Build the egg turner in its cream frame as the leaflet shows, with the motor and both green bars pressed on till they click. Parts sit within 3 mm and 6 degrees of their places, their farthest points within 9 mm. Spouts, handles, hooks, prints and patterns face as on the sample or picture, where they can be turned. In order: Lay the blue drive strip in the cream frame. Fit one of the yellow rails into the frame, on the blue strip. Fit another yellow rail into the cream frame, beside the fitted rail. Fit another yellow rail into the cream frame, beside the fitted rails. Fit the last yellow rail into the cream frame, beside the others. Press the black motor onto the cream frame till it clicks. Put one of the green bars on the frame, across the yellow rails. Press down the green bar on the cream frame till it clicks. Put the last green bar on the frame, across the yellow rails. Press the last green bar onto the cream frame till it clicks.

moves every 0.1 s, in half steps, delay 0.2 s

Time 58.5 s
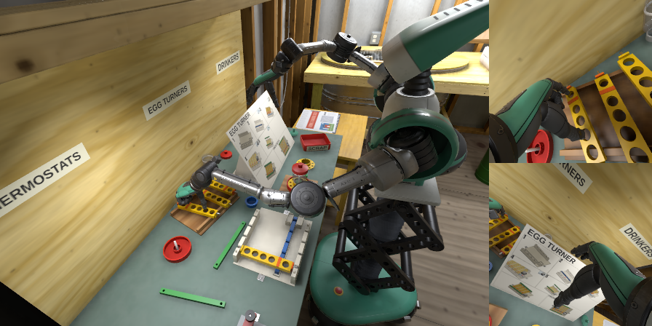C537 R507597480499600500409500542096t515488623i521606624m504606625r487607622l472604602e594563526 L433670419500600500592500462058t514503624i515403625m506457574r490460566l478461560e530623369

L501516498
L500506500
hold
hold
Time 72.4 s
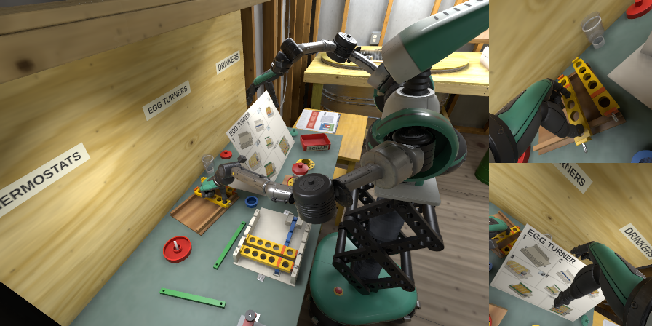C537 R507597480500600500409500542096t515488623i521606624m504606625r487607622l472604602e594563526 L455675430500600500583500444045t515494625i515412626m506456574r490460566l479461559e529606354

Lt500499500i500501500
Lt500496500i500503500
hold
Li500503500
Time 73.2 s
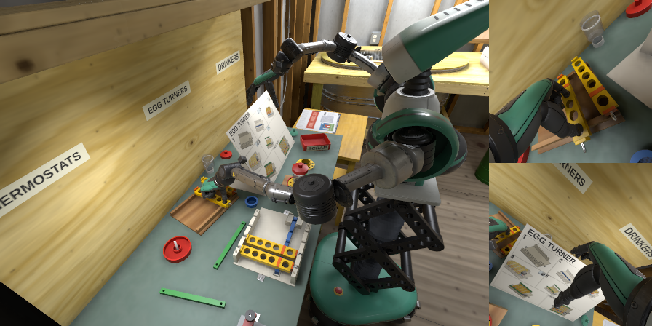C537 R507597480499600500409500542096t515488623i521606624m504606625r487607622l472604602e594563526 L455675430500600500583500444041t515492625i515416626m506456574r490460566l479461559e529606354

Li500504500
Lt500499500i500501500
Lt500493500i500505499m500500498r500500498l500500499
Lt501491500i501506499m500500497r500500497l500500497
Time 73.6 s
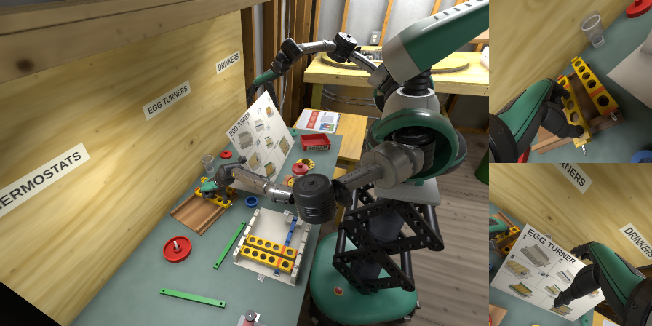C537 R507597480499600500409500542096t515488623i521606624m504606625r487607622l472604602e594563526 L455675430500600500583500444043t515495625i515419626m506456574r490460566l479461559e529606354

Li501507499m500500497
Lt501492500m500500497r500500497l500500497
Lt500492500i500507500m500500497r500500497
Lm500500497l501499498
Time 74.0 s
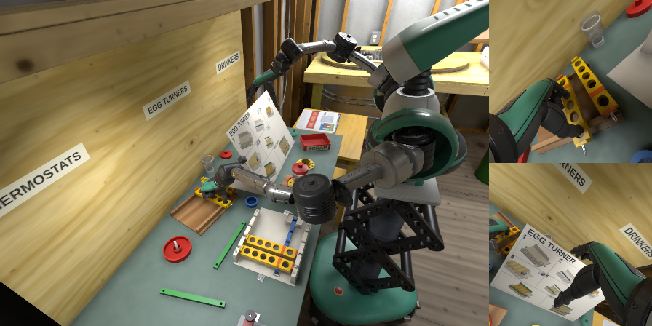C537 R507597480499600500409500542096t515488623i521606624m504606625r487607622l472604602e594563526 L455675430500600500583500444041t515494624i515420625m506456571r490460563l479460557e529606354

Lm500500497r500500497l501499498
hold
Li501508499m500500497r500499498l500500498
hold
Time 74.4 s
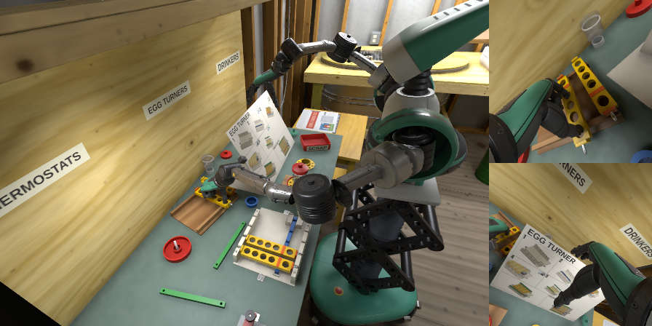C537 R507597480499600500409500542096t515488623i521606624m504606625r487607622l472604602e594563526 L455675430500600500583500444040t515493624i515420626m506456568r490460560l479460554e529606354

hold
L500494500m500499499r499499499l500499499
L500486500
L500468500
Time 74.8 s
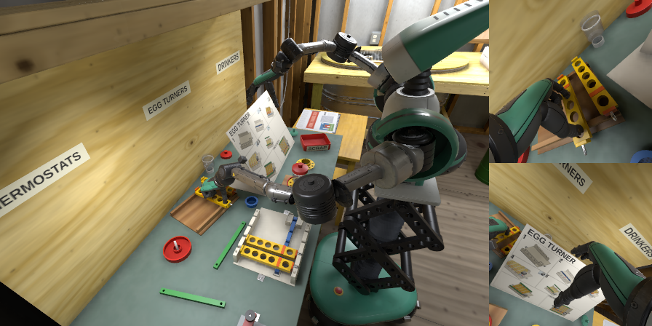C537 R507597480500600500409500542096t515488623i521606624m504606625r487607622l472604602e594563526 L455675430500600500583500444040t515494624i515420625m506456565r491459558l479460553e529606354

L501452498e501476489
L509438491500508500500
L519434483500516500500
L535444468500530500500
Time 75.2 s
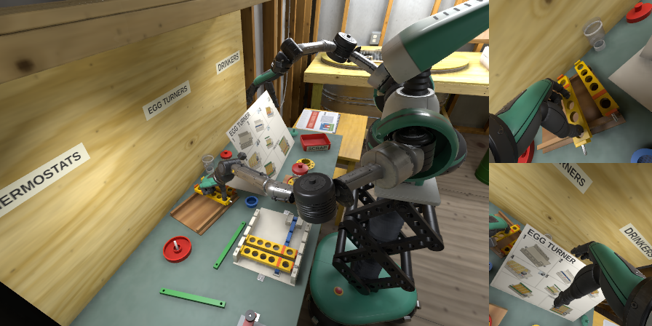C537 R507597480500600500409500542096t515488623i521606624m504606625r487607622l472604602e594563526 L455669430500600500583500444041t515494624i515420625m506455564r490458558l478459552e529604353

L552460452500544500500
L566480436500556500500
L576494430498564499500
L575500431498570499500
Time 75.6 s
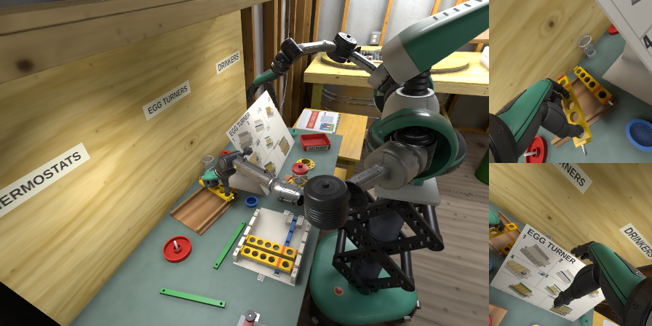C537 R507597480500600500409500542096t515488623i521606624m504606625r487607622l472604602e594563526 L462658424499600500570500429041t515494624i515420625m506455564r490458558l478459552e533600343

L568500437500570500500
L558502448501570498500
L547502458499570497500
L535502468498572499500e492496507
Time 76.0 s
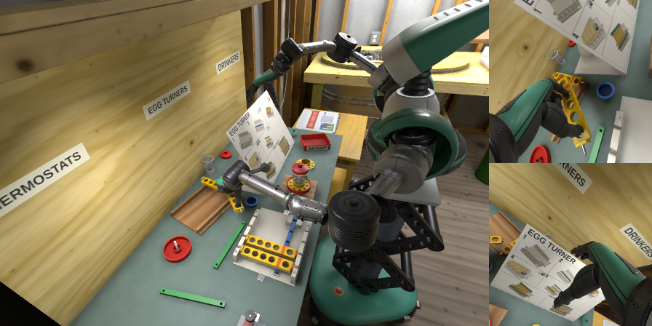C537 R507597480500600500409500542096t515488623i521606624m504606625r487607622l472604602e594563526 L477657410498600499530500404041t515494624i515420625m506455564r490458558l478459552e543600330

L531500473498572499500
L527500475498570499500
L527502475499570497500
L527502475499570497500
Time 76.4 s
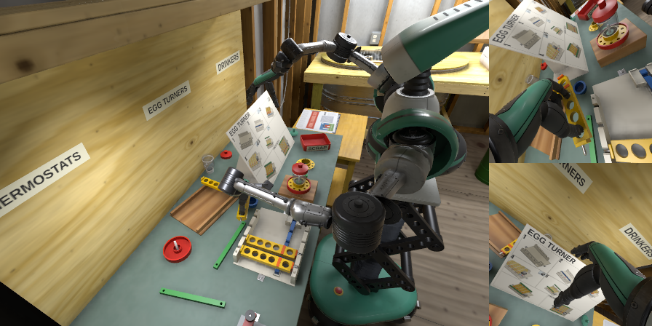C537 R507597480500600500409500542096t515488623i521606624m504606625r487607622l472604602e594563526 L485657402498600500479499402041t515494624i515420625m506455564r490458558l478459552e543599330

L529500476500570500500
L529500476500570500500
L527502475498570499500
L527502475498572499500
